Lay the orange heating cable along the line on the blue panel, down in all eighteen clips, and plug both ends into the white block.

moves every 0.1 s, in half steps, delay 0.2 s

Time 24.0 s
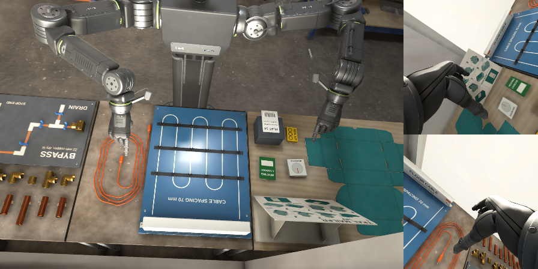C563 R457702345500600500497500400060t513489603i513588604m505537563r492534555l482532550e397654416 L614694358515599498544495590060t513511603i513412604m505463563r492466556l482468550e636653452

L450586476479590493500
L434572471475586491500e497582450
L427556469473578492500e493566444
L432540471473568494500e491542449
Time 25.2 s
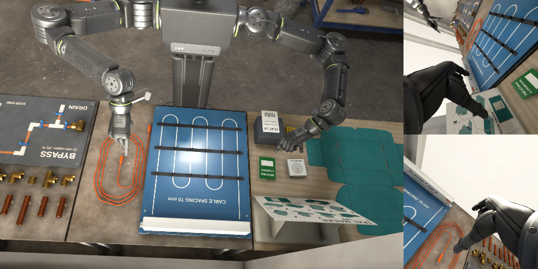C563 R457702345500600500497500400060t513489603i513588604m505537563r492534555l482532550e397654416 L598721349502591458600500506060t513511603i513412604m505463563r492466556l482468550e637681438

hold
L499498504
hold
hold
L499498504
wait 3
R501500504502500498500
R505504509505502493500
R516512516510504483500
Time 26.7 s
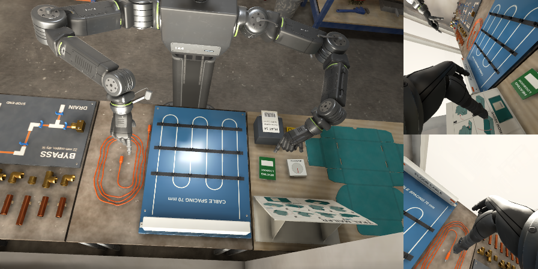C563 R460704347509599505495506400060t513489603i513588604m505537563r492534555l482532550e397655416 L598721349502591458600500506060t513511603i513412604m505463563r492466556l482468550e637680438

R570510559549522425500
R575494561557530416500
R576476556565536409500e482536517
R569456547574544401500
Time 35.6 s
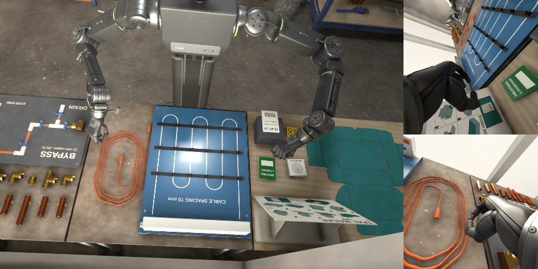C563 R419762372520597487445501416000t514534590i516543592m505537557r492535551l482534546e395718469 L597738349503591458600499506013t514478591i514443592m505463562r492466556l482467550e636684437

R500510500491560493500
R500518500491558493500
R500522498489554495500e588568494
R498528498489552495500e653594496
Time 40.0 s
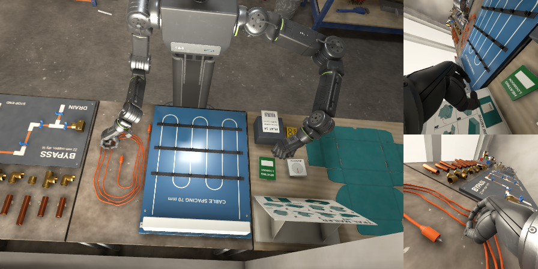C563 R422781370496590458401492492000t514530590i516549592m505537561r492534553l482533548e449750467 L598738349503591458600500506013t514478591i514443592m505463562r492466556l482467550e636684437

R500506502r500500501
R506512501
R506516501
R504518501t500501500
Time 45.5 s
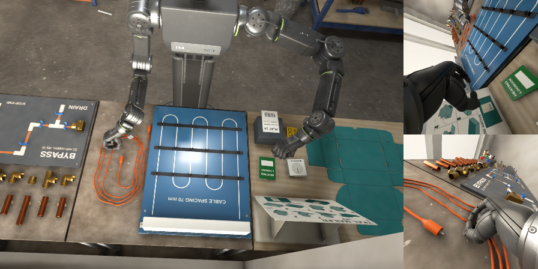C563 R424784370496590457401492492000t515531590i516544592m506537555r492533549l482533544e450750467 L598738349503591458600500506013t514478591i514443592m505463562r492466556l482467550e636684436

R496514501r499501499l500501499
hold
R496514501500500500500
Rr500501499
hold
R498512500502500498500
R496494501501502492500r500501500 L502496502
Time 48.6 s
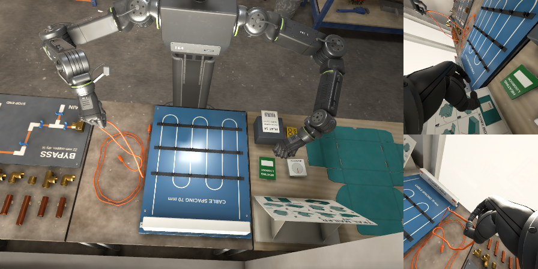C563 R438693356517598503521500402000t515532590i516544592m506537553r492536547l481535542e387687433 L599738349503591458600499506013t514478591i514443592m505463562r492466556l482467550e636683438

R535370487485444524500e526372464
R542378484485444526500e537376463 L500498502498500502500
R552386481483446526500e548380463
R575396470481448525500e561386460
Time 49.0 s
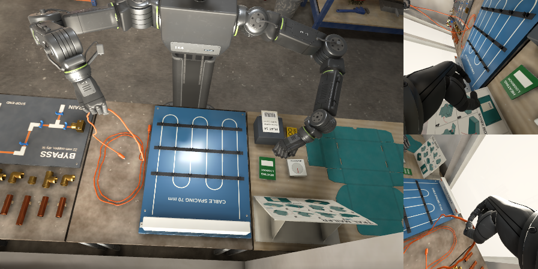C563 R443671353503600500554498416000t515532590i516544592m506537553r492536547l481535542e389666425 L599738350503591458600499506013t514478591i514443592m505463562r492466556l482467550e636683438

R597406459476450519500e573392458
R616422450473454512500e582416449
R628434445471458506500e585442440
R635448442470464500500e586466434
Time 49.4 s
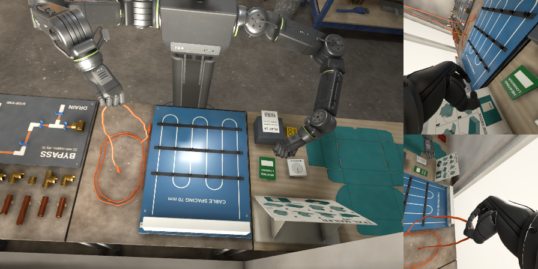C563 R456653347491599488578499437000t515532590i516544592m506537553r492536547l481535542e399646418 L599738350502590457600500506013t514478591i514443592m505463562r492466556l482467550e637683438

R639458441469466498500e588478436
R641472441467470496500e591488438
R644484443466472499500e593496441
R646494444464478499500e594502447
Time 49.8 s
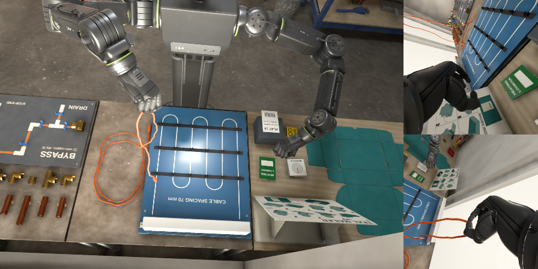C563 R480644335494595469590492457000t515532590i516544592m506537553r492536547l481535542e414637408 L599738349502590457600500506013t514478591i514443592m505463562r492466556l482467550e637683438

R648502446463480497500e596506451
R650506448463484497500e601508456
R649510450463486497500e608512459
R649512450461486497500e612518465
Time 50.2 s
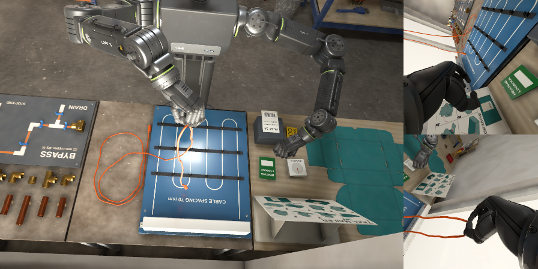C563 R506642324500587450595485473000t515532590i516544592m506537553r492536547l481535542e431635399 L599738350502590457600500506013t514478591i514443592m505463562r492466556l482467550e637683438

R649514452461486497500e619526470
R643520455463484497500e626534473
R632526464468482500500e623542482 L496500503
R599544499487478508500e587538488 L488504498
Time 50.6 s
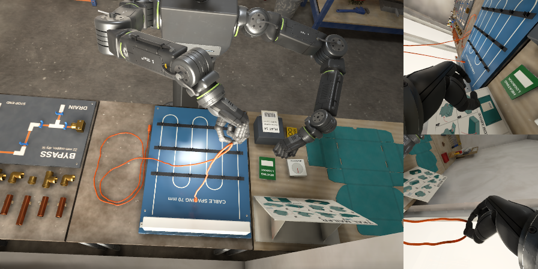C563 R533644314505574433597480485000t515532590i516544592m506537553r492536547l481535542e451637392 L599738350502590457600500506013t514478591i514443592m505463562r492466556l482467550e637683438

R562560542508474517500 L479508491502502500500
R530572587529474522500 L468514484
R511576616541478523500 L459518479502502500500
R503578631545480522500e473504497 L454522476502502500500
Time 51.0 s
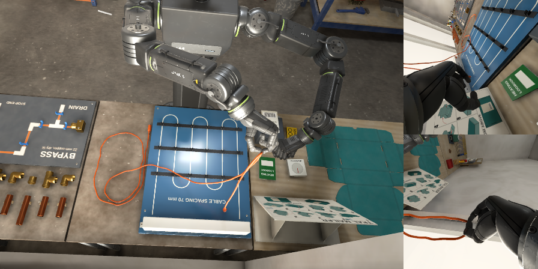C563 R550652315510571430599486499000t515532590i516544592m506537553r492536547l481535542e467642390 L597739348502591458600500505013t514478591i514443592m505463562r492466556l482467550e636684437

R502578635543480521500e473506495 L452524474
R499578629537478517500e471512494 L454524474502502500500
R498576619530478512500e468522490 L456524476
R494574610525478507500e468526488 L456522476502502500500
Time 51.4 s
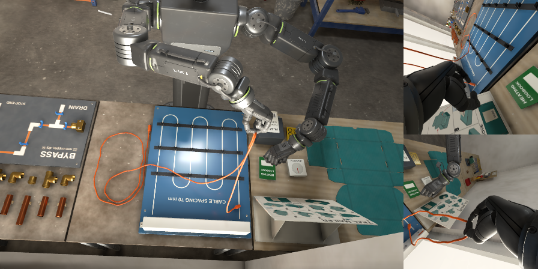C563 R551666337507586450599498510000t515532590i516544592m506537553r492536547l481535542e462643389 L590743344501591459600500504013t514478591i514443592m505463562r492466556l482467550e633689431

R494574604521478505500 L456522476
R493576602519480504500 L454522474502502500500
R493578600517480504500 L454524474
R493580598516480502500 L452524474502504500500
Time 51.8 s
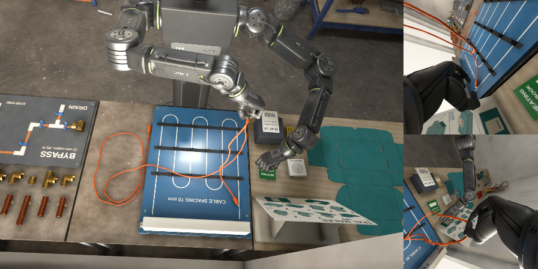C563 R551679356508593463597501523000t515532590i516544592m506537553r492536547l481535542e456646388 L582748339501592461600500503013t514478591i514443592m505463562r492466556l482467550e629694424

R490578594514482502500e483530492 L454524474
R491572584510484503500e487526494 L456522476
R491562572508488503500e491522495 L461520479
R493546555506490501500 L470514486500502500500
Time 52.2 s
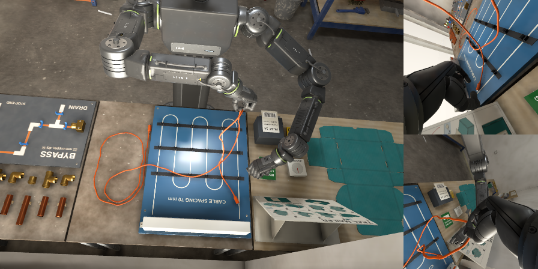C563 R550693373510595472594500534000t515532590i516544592m506537553r492536547l481535542e452652386 L575752334500593462600500501013t514478591i514443592m505463562r492466556l482467550e624698417

R493532541t501507496i502491494 L478510489
R495518525502496500500i502492495
Rt500504498i501495497
Rm500500501r500500501l501500501
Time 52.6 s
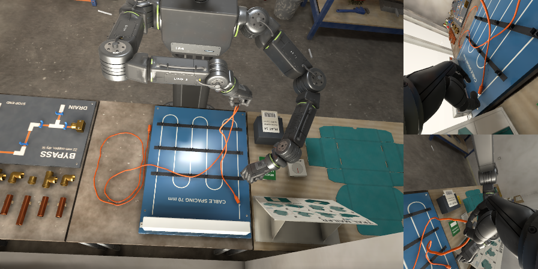C563 R549702382510596475592500539000t515532590i516544592m506537553r492536547l481535542e450655386 L570755331500593462600500500013t514478591i514443592m505463562r492466556l482467550e620701413

hold
Rm500500502
Rr500500501l500500501
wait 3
R496496503
hold
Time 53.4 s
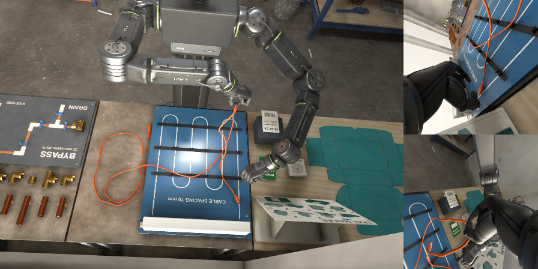C563 R549702383510596476592500540000t515532590i516544592m506537555r492536548l482535544e450655386 L569755331500593462600500500013t514478591i514443592m505463562r492466556l482467550e619701412

hold
hold
R498500502 L486506498502488500500
L475516493502474500500
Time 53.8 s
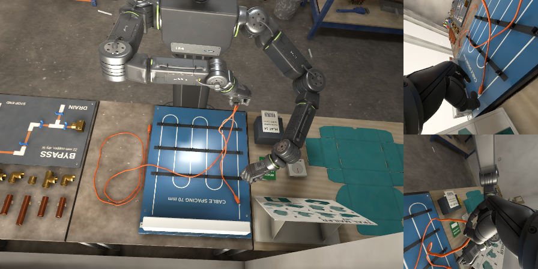C563 R549702383510596476592500540000t515532590i516544592m506537555r492536548l482535544e450655386 L570755331500593462600500500013t514478591i514443592m505463562r492466556l482467550e619701412

L460528487502458500500
L452532484502450500500
L443528481502444500500
L441522482502444500500
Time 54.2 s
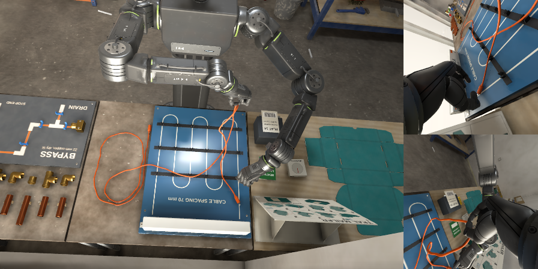C563 R549702382510596476592500540000t515532590i516544592m506537555r492536548l482535544e450655386 L566759329506593464599500517013t514478591i514443592m505463562r492466556l482467550e618702412

L447530483500448502500
L456544486500456502500
L471554492500472500500
L486556498500486500500
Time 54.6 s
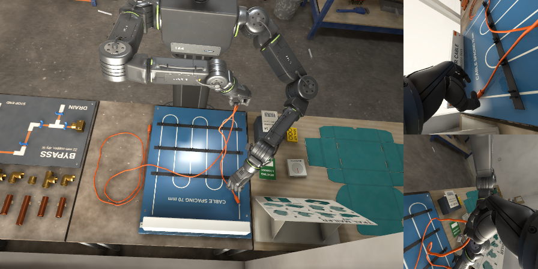C563 R549702382510596476592500540000t515532590i516544592m506537555r492536548l482535544e450655386 L557765325517594470588500548013t514478591i514443592m505463562r492466556l482467550e613705408

L496548503
L499540504
L498530502
L498526502
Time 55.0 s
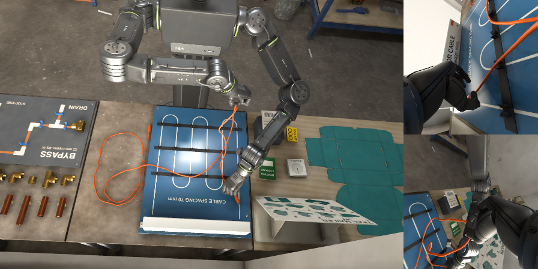C563 R549702382510596476592500540000t515532590i516544592m506537555r492536548l482535544e450655386 L554774324519594472583500556013t514478591i514443592m505463562r492466556l482467550e608711407

L498516502
hold
hold
hold
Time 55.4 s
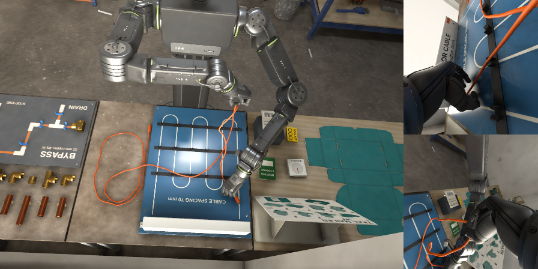C563 R549702382510596476592500540000t515532590i516544592m506537555r492536548l482535544e450655386 L554778324519594471583500556013t514478591i514443592m505463562r492466556l482467550e606713407

Lt501495500i501505500
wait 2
Li500505500
Lt500499500i500505500
Lt500499500i500505500
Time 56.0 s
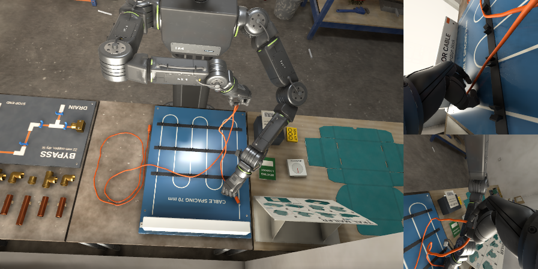C563 R549702382510596476592500540000t515532590i516544592m506537555r492536548l482535544e450655386 L554778324519594471583500556006t515474591i515447591m505463562r492466556l482467550e606713407

Lt500498500i501505500
Lt500497500i501505500
Lt500496500i501505500
Lt500496500i501504500
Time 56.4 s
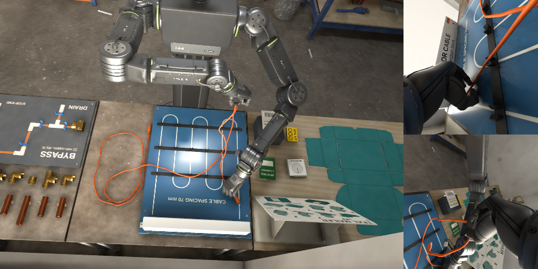C563 R549702382510596476592500540000t515532590i516544592m506537555r492536548l482535544e450655386 L554778324519594471583500556002t515473591i515452592m506463562r492466556l482467550e606713407

Lt500496499i500504499
L498500502t500495499i500505498
Lt500499499i500501499
Lt500496498i501504498m500500499r500500499l500500499
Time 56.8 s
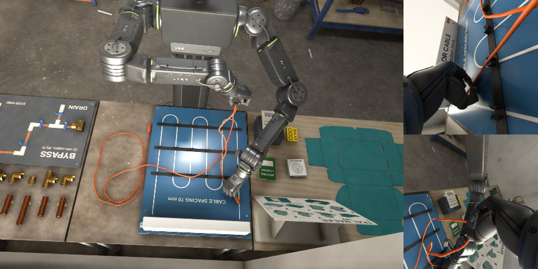C563 R549702383510596476592500540000t515532590i516544592m506537555r492536548l482535544e450655386 L554778324519594471583500556000t515470591i516456592m506463562r492466556l482467550e606713407

Lt500493496i501506496m500500497r500500497l500500498
Lt501491495i502508495l501500498
Lt501490495i502509495m500500497l501500498
Lm500500497r500500498l501500498
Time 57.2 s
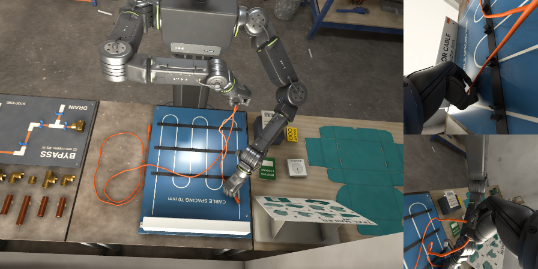C563 R549702382510596476592500540000t515532590i516544592m506537555r492536548l482535544e450655386 L554778324519594471583500556000t515470591i516456592m506463561r492466555l482467549e606713407

Lr500500498
Lm500500497r500500498l500500498
Lr500500498l500500498
Lm500500497r500500498
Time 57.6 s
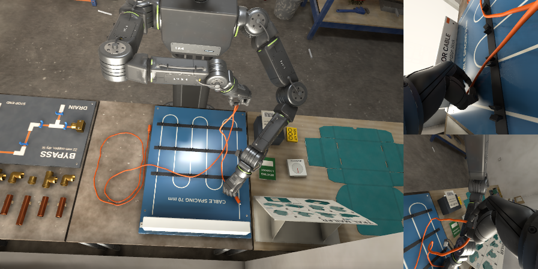C563 R549702382510596476592500540000t515532590i516544592m506537555r492536548l482535544e450655386 L554778324519594471583500556000t515470590i516456591m506463557r492466551l483467546e606713407

L498488502r500500498l500499498
L498468502m500500498r500499498
R494496517 L501454496498508498500t501492496i502507496m500499498
R488494544 L508454485494522497500t500495498i501505498l500499499
R479492571500502500500 L515464476489538495500t500496498i501504498r500499499
